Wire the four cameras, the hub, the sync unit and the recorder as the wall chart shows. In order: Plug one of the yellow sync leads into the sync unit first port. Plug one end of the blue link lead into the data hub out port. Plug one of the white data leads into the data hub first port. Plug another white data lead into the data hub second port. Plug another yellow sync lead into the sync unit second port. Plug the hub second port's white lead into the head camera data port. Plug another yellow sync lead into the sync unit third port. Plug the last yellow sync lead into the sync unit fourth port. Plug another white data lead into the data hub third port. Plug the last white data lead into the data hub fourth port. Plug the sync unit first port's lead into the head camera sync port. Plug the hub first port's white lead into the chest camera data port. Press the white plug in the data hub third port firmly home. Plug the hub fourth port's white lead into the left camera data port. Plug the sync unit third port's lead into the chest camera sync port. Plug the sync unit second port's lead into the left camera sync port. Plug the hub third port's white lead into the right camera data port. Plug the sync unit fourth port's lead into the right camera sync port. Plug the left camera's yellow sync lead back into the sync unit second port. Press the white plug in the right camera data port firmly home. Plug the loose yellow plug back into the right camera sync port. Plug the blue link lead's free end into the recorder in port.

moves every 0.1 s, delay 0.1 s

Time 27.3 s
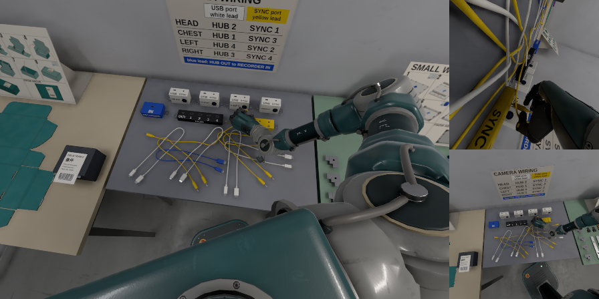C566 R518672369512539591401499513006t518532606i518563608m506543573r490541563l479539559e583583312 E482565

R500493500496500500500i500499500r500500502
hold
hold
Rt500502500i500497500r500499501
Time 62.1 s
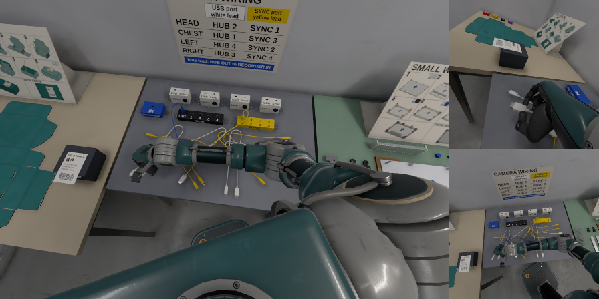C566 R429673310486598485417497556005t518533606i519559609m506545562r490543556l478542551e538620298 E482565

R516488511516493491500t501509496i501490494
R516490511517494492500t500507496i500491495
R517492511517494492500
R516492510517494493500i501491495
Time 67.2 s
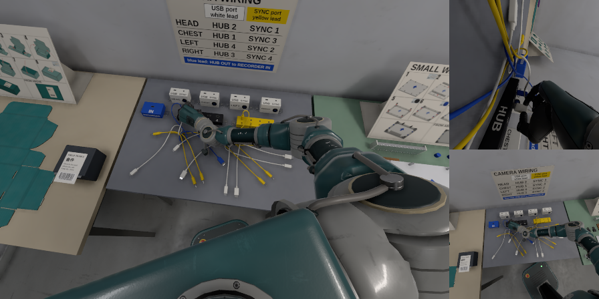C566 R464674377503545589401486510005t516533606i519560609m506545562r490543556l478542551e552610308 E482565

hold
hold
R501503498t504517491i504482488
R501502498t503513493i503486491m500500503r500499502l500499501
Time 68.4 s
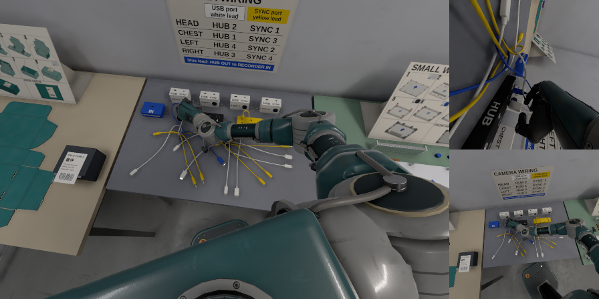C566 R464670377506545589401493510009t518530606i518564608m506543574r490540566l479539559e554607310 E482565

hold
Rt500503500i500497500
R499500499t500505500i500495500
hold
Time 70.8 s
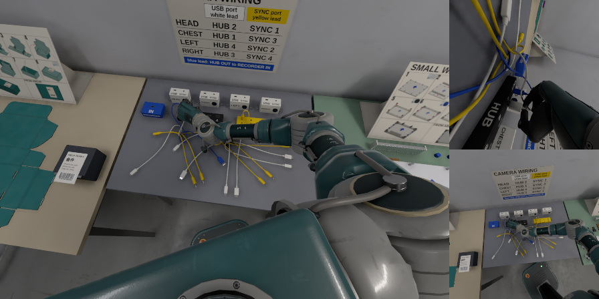C566 R463671378506545589401493510000t516538605i519553607m507544563r490541557l479540552e552608311 E482565

R501513497
R501510497r500502499l500501499e498501500
R501510496
hold
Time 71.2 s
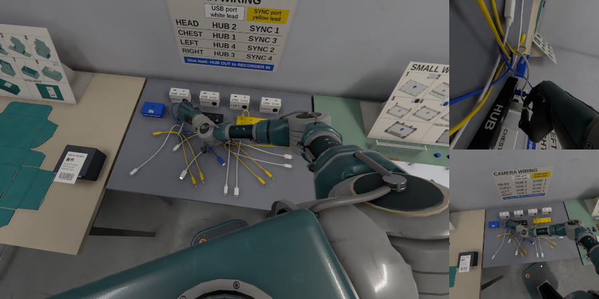C566 R463672378506545589401492510000t516538604i519553607m507545563r490543556l478542551e551608311 E482565

hold
Rt503506498i502493496m500500501r500500501l500500501
R502509496t502500500i500500499m500498503r500498503l500500503
R502507496t502493501i499509500m500499509r500499505l501498506
R501506496t501492502i497512500m500501508r500498505l501498507
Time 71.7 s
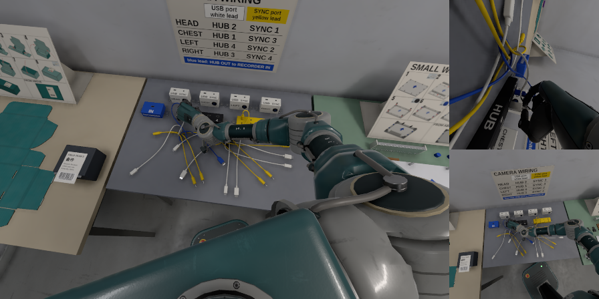C566 R463672378506545589401492510000t516538604i521553607m507544564r490542557l478542552e551608311 E482565

R500501495t502490504i498512501m500501507r500499504
R500495494t503490504i498509501m500500504r500500502l501499503
R500489493t504492503i498507501m500500502r500500502l500500501
R499484491500500500500t501498500i499502501m500500501r500500502l500500501
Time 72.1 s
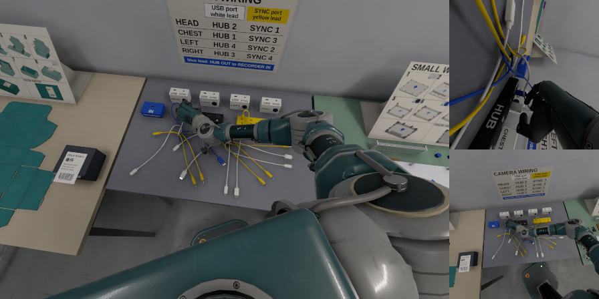C566 R464671376506546589401493510014t517527607i517567608m507544574r490541563l479539559e553607310 E482565

R498482486498500500500t500502499i500498500r500500502
R499484483496501500500r500500502
R498486480492502500500i500497499
R499489478489502501500
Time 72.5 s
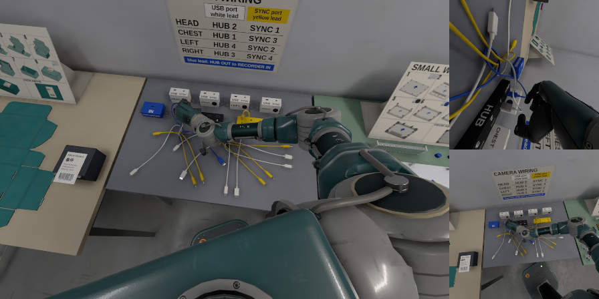C566 R463665370506549587401493511013t518528607i517567608m507544574r490541565l478539560e557604312 E482565

R498492477485502502500i500499500
R499495478483503502500e505487509
R499496478482504502500
R499498478481504502500
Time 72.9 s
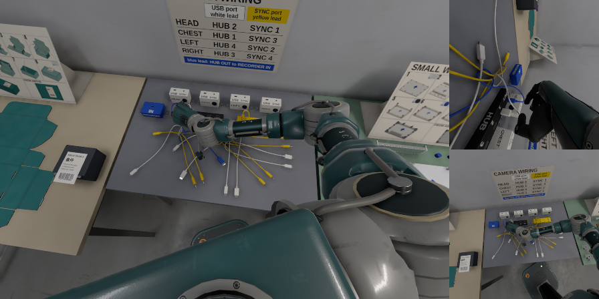C566 R463663361508567574402494516012t518528607i517565608m507544574r490541566l478539560e560599315 E482565

R500499478481503502500
R500500478481503503500
R500502478481504503500
R499503478482504504500
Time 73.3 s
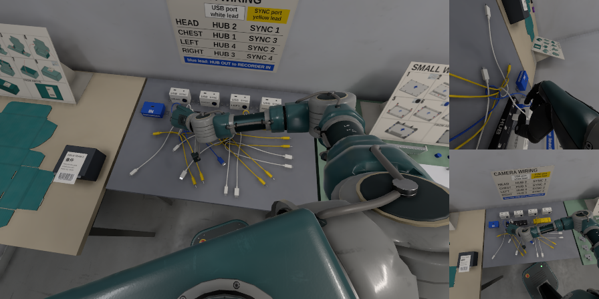C566 R463664351508584553403495523012t518528607i517565608m507544574r490541566l478539560e561596316 E482565

R499504479482504504500
R500505478482504504500
R500504478482504504500
R500504477481504505500
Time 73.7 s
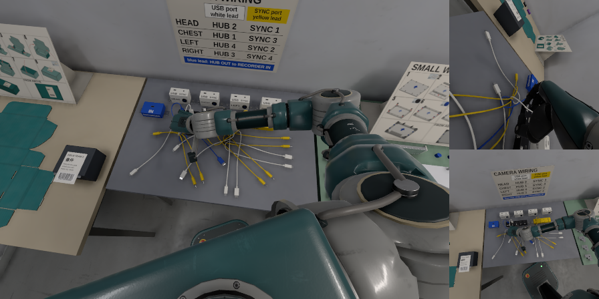C566 R463665343506594532404496529012t518528607i517565608m507544574r490541566l478539560e562596316 E482565

R500505478481504506500e505494502
R500505478482503506500
R500505478482503505500
R500505477482504506500
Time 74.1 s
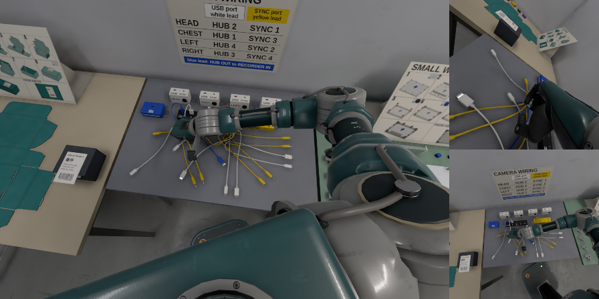C566 R463668332499600503406498535012t518528607i517565608m507544574r490541566l478539560e565594317 E482565

R499505477482504506500
R500505477483504507500
R500505478483504507500
R500507479483504507500
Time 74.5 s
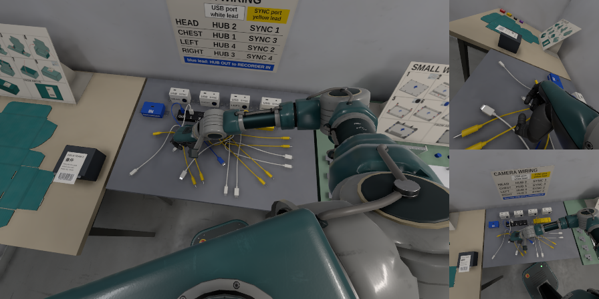C566 R463670322489597479409499541012t518528607i517565608m507544574r490541566l478539560e567594315 E482565

R499509482486504506500
R499512484489503505500
R499513487492502504500
R499512491495501502500
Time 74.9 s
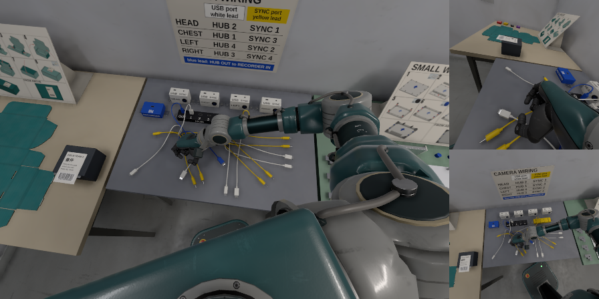C566 R462674315480590462411500546012t518528607i517565608m507544574r490541566l478539560e567596314 E482565

R499510494498501501500
R499507497
R499504498500500500500
hold
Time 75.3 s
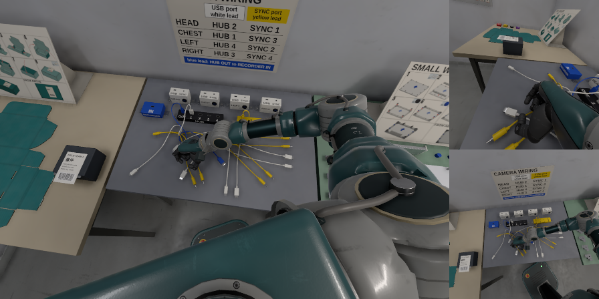C566 R462678313478589459412500547012t518528607i517565608m507544574r490541566l478539560e567597314 E482565

hold
hold
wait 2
R498502495501500499500
R496506492502499499500
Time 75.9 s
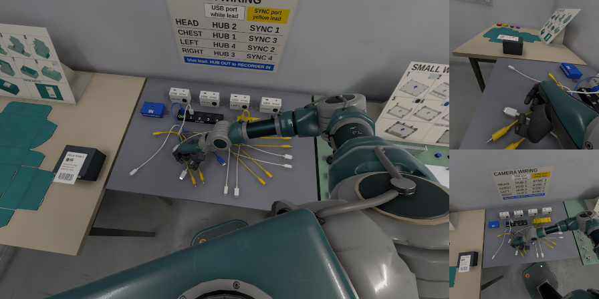C566 R462678313478589459412500547012t518528607i517565608m507544574r490541566l478539560e566597313 E482565

R495511488502499499500
R494515488502499498500
R495515491500499495500
R496512495497500492500
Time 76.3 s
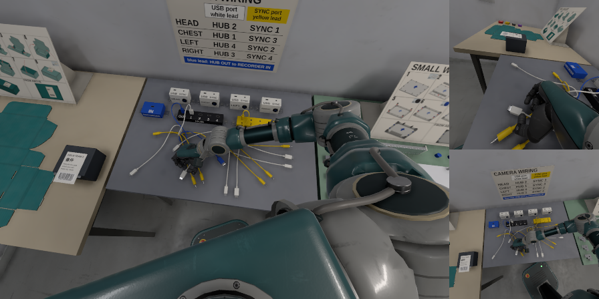C566 R461682310480590461411501546012t518528607i517565608m507544574r490541566l478539560e565601311 E482565

R497508500496500490500
R496506501496500491500
R493503502497500494500
R492500502
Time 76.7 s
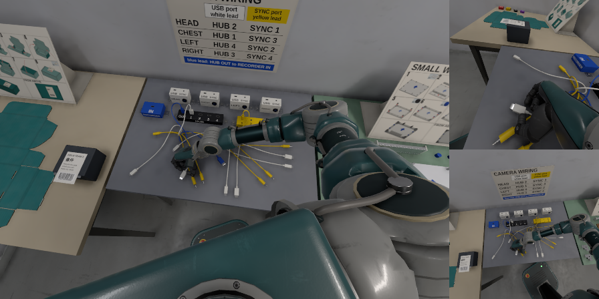C566 R460686309492589456412515545012t518528607i517565608m507544574r490541566l478539560e557602314 E482565

R492499502500500500500
R493500502501500502500
R496501501504500506500
R500502499505500509500
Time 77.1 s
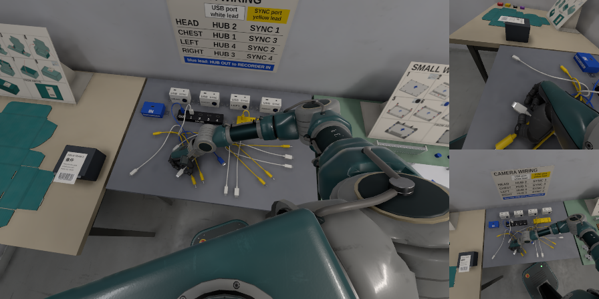C566 R457686310492589456412514545012t518528607i517565608m507544574r490541566l478539560e556602314 E482565

R502502498505500509500
R500501499504500507500
R499501498502500504500
hold
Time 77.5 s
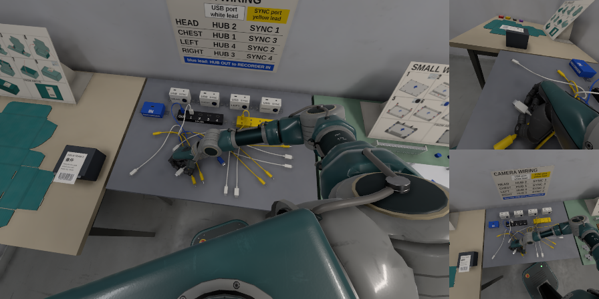C566 R456687311481590461411501545012t518528607i517565608m507544574r490541566l478539560e559604311 E482565

Rt499501500
R500500499t499503500i500497500
Rt500505500i501495500
Ri501495500
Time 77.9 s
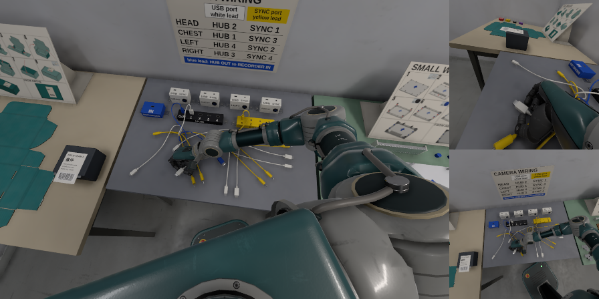C566 R457687311481590462411500545010t518529607i518564608m507544574r490541566l478539560e559604311 E482565

Ri501495500
Rt500500499i500498499
Rt500503498i501495498m500500498r500500499l501500499
Rt500507496i501492496m500500497r500500497l501500497
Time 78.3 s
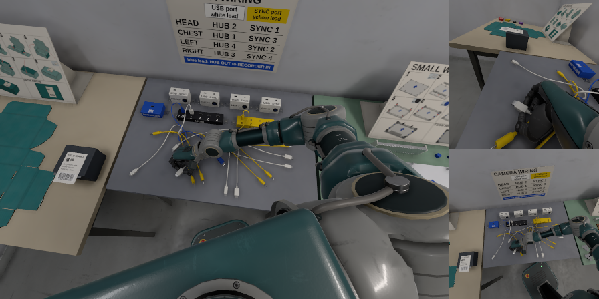C566 R457687311481590462411501545007t518530607i518561608m507544574r490541566l478539560e559604311 E482565

Rt500506497i501494497m500500497
Rt500504499i501496498m500500497r500500497
Ri501496498m500500497r500500497l500500498
Rm500500497l500500498
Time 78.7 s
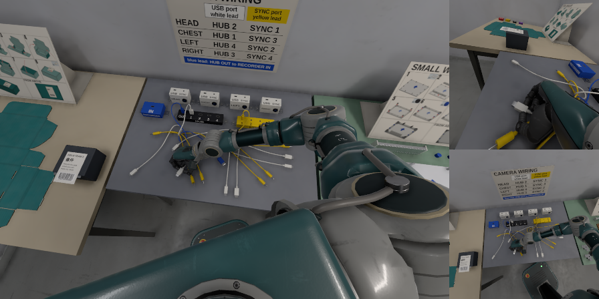C566 R457687311481590462411500545005t518532606i519560608m507544570r490540562l479539557e559604311 E482565

Rm500500497r500500497l500500498
hold
Rm500500498r500501498l500501498
hold
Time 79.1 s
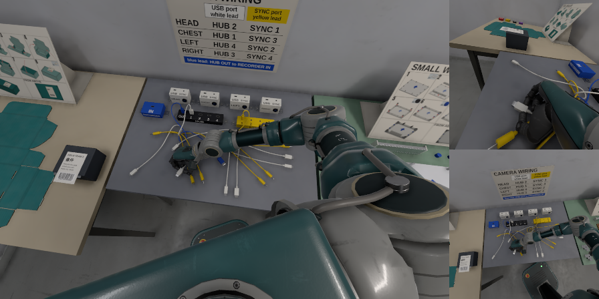C566 R457687311481590462411500545005t518532606i518560608m507544567r490541559l479540554e559604311 E482565

R499500498
hold
hold
hold
hold
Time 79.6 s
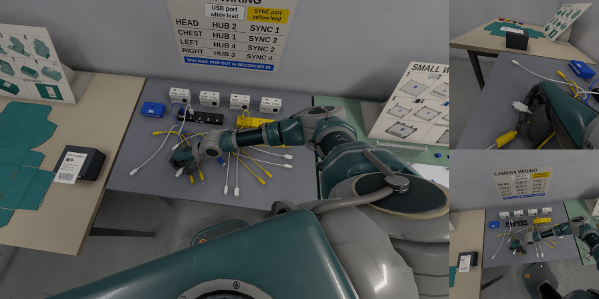C566 R456687310481590462411500545005t518532606i518560608m507544566r490541558l479541553e559604311 E482565

Rt500503499
Rt500500499i500500499m500500503r500500502l500500502
Rt500497500i499504500m499500506r500499506l500499503
Ri499505500m499500506r500499506l500499503
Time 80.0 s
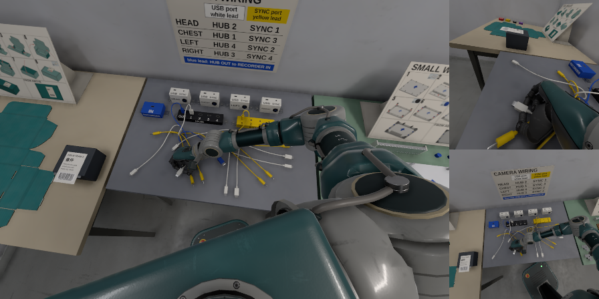C566 R456687310481590462411500545006t518532606i518561608m507544567r490541559l478540554e559604311 E482565

Rt500496501i499504500m500500506
Rr500500502l500500502
R500499499m500500502r500500502
R500498499l500500502
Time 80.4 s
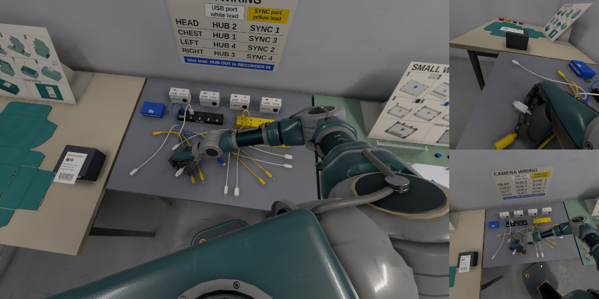C566 R456687310481590462411500545011t518528607i517566608m506544574r490540565l478540557e559604311 E482565

R499497498500502500500t499499500
R499498499500506500500l501499502
R500500499500509500500t500501500
R501501499501510500500
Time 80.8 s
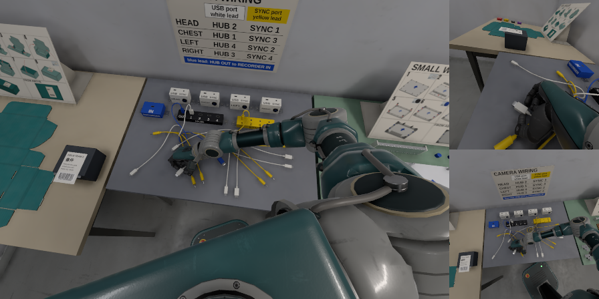C566 R456686311479590462413501550013t517527607i517566608m506544574r490540566l479539559e561607307 E482565

R501502499501508501500
R501503500
R499503500
Rt500500499e498498503
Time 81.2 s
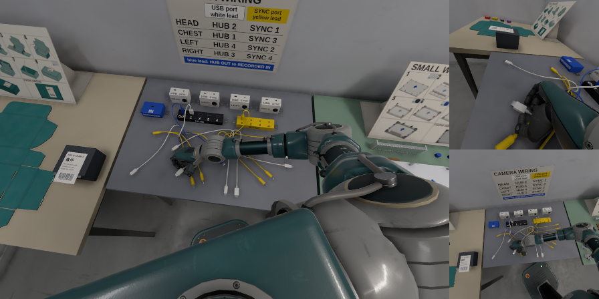C566 R457687311475590465418500557012t518528607i517566608m506544574r490540566l479539560e563610303 E482565

hold
Rt499501500
Rt499505500i500495500
hold
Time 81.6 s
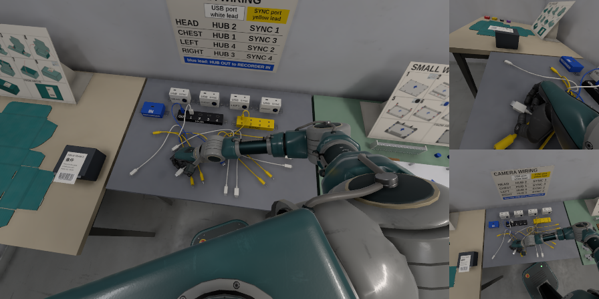C566 R456687311475590465418500557012t518528606i517566608m506544574r490540566l479539560e563610304 E482565

Ri501495500
Ri500495500
Rt499500500i500499500
Rt500501499i501497498m500500499r500500499l500501499
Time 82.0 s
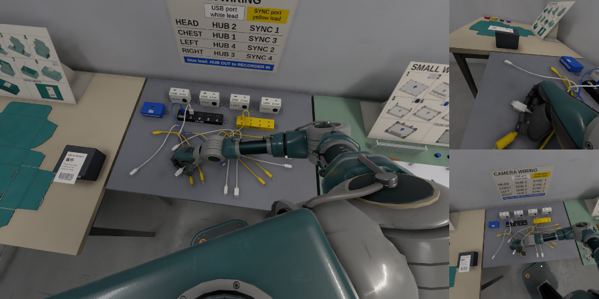C566 R456687311475590465418500557006t518531606i518561608m506544574r490540566l479539560e562610304 E482565

Rt500506498i501493497m500500497r500500497l500500498
Rt500508497i501492496l501500497
Rm500500497r500500497l501500497
R500501499t500508497i502492496m500500497r500500497
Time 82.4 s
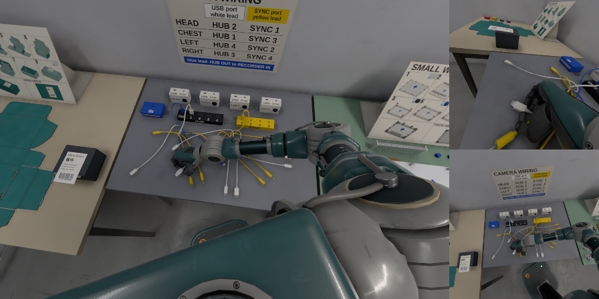C566 R456687311475590465418500557005t518532606i518560608m506544572r491540564l479539557e563610304 E482565

Rm500500497l500500497
Rm500500497r500500497
hold
Rt500510496i501489495m500500497r499500497l500501498
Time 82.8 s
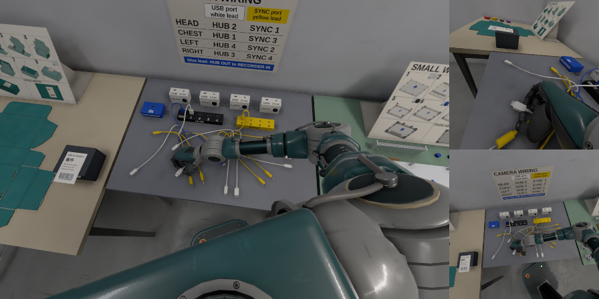C566 R457687311475590465418500557005t519532606i519560608m506544568r491540561l479539554e563610304 E482565

R500499499t500515492i502484491m500500497r499501498
R500497499t501517491i503483490m500500497
R500492500m500501498r500501498l500501499
R501487501501500499500t501513494i502486493m500501498r500501498l500501499
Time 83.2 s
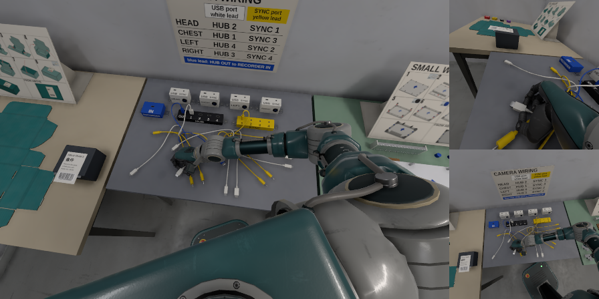C566 R457687311475590465418500557005t518532606i519560608m506544564r490541558l479540552e563610304 E482565

R502482504502499498500t500508496i502491495m500501498l500501499
R504480506504498497500r500501499l500501499
R505479511507497496500r500502499
R507481515510497494500
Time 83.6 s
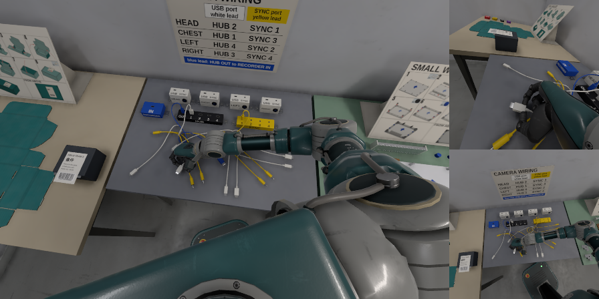C566 R458680313479592468417500556005t517533606i519560609m506545562r490542556l478542551e566606306 E482565

R509481519512496492500t501509496i501489495
R510483521514495490500t501508496i502490495
R511484523516494490500i502490495
R511486523517494490500
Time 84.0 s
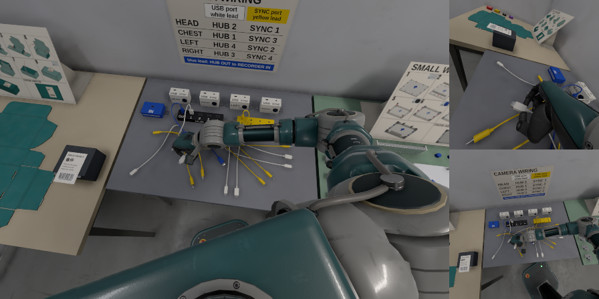C566 R463672323491598485414500550005t517533607i519560609m506545562r490543556l478542551e567602310 E482565

R511489522517494491500
R511491522517494491500
R511493522517494491500
R511493523518494492500
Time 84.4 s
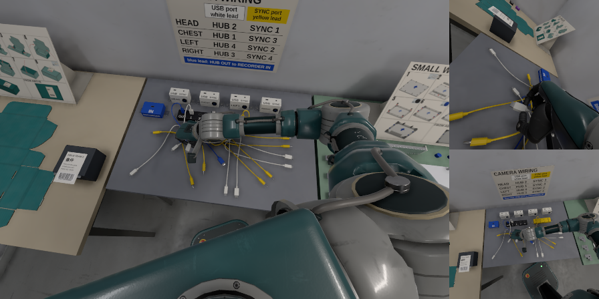C566 R468668333504600508410500543005t517533607i519560609m506545562r490543556l478542551e568598312 E482565

R511494523518494492500e503492505
R512495523518494493500
R511494523518494493500
R511495522518495493500
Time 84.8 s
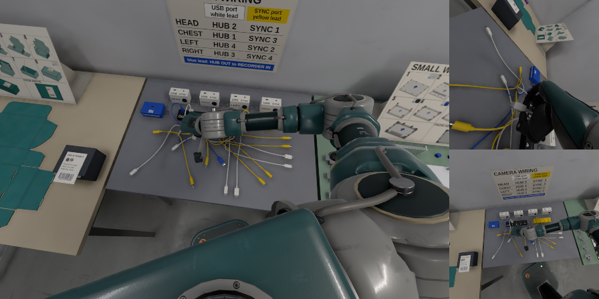C566 R474666344513593534406500535005t517533607i519560609m506545562r490543556l478542551e569596313 E482565

R511495522518495494500
R511497522518494494500
R512498522518494495500
R512499522518494495500
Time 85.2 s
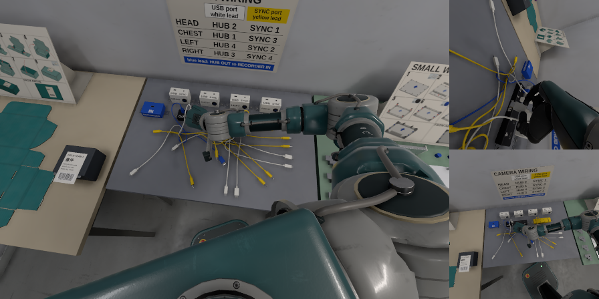C566 R478663354517582554404501528005t517533607i519560609m506545562r490543556l478542551e571595313 E482565

R512501522519494495500t499508496
R510503523519494496500
R507506522517495497500t500509496i502489494e500507494
R503508520515496497500t500508496i501490494e496508496
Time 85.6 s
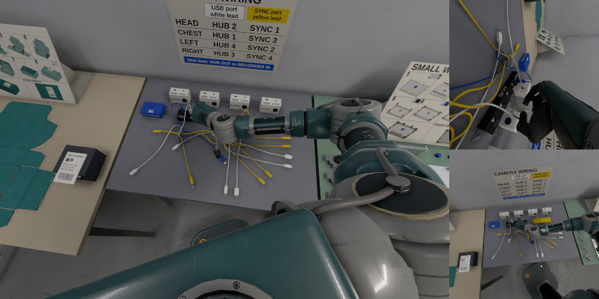C566 R483664366515562577402501519005t516533606i519560609m506545562r490543556l478542551e573598310 E482565

R496510516511496498500t502508496
R490510513508497499500
R484508511
R481507507
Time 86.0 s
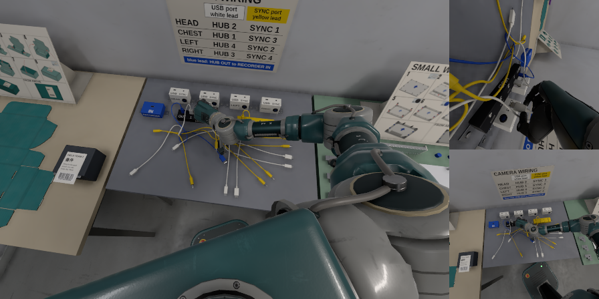C566 R481667373513550586401501514005t517533606i518560609m506545562r490543556l478542551e567602309 E482565

R483504505501500500500
R487502502
R492500501
R494499500
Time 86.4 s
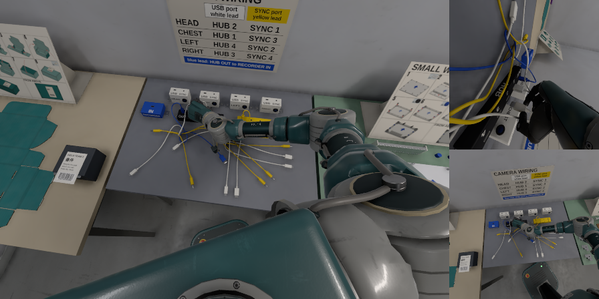C566 R475669375513549586401501514005t517533606i518560609m506545562r490543556l478542551e562604310 E482565

hold
hold
hold
hold
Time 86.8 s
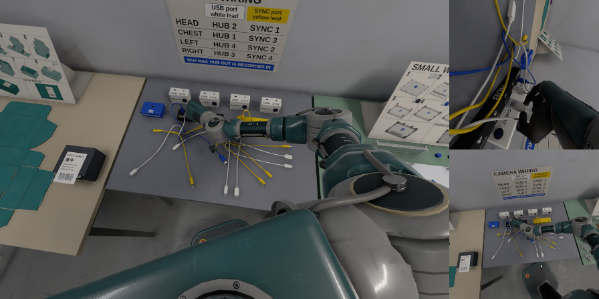C566 R474669376513549586401501514005t517533606i518560609m506545562r490543556l478542551e561604310 E482565

hold
hold
hold
R500501498501500501500
R500503497501499503500
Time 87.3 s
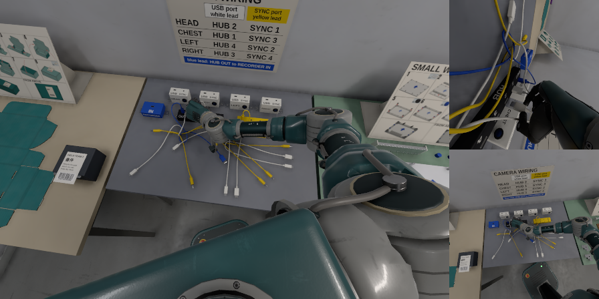C566 R474669376513549586401501514005t517533606i518560609m506545562r490543556l478542551e561605310 E482565

R499506497501499504500
R499507498502500504500
R499508498
R500508498
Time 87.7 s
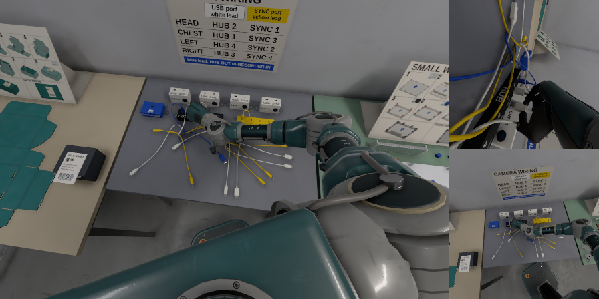C566 R474672375510548587401495514005t517533606i518560609m506545562r490543556l478542551e561608307 E482565

R500507498
R501508497t501509496i502489494
R501508498t502511495i503487493
R501508498t503513494i503486492
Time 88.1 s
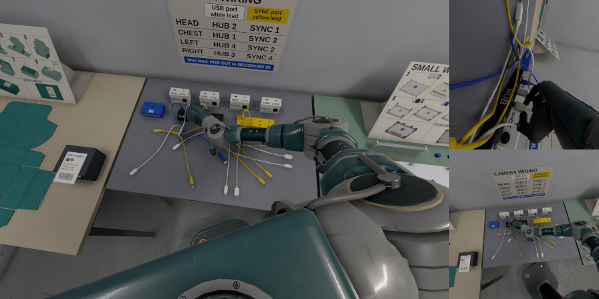C566 R474673376509547588401494514005t516533606i518560609m506545562r490543556l478542551e560609306 E482565

Rt503514493i503484491
Rt502516492i503483490
Rt502518491i503482489
hold
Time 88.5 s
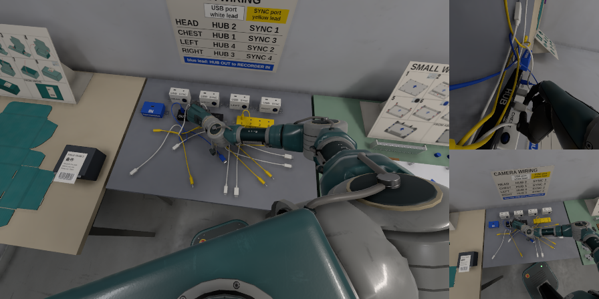C566 R473673376509547588401493514005t516533606i518560609m506545562r490543556l478542551e560609307 E482565

Ri504482488
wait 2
R502508498500500500500
R503508498500499502500
R503508497500500503500
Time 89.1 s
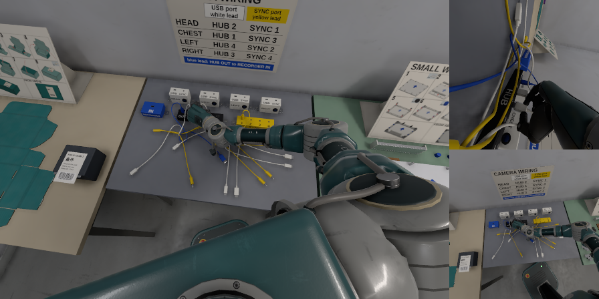C566 R474673376507547588401491513005t516533606i518560609m506545562r490543556l478542551e561610306 E482565

R503507497500500503500
R503507497500500502500
hold
hold
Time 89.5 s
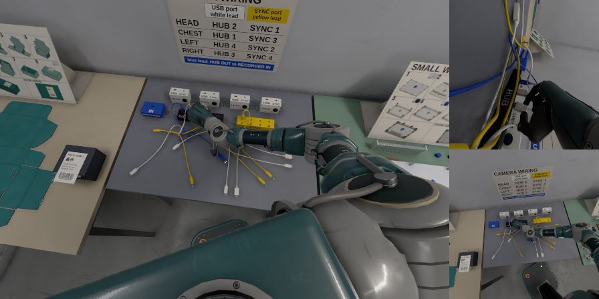C566 R474674376505547588402486513004t515533606i518560609m506545562r490543556l478542551e561611304 E482565

R502505497t503513494i503485492
R502503497t501504498i501495498
R502502498t500499500i500501500
R502500498t500498500e501496503
R500496499500500498500t500497501i500502500
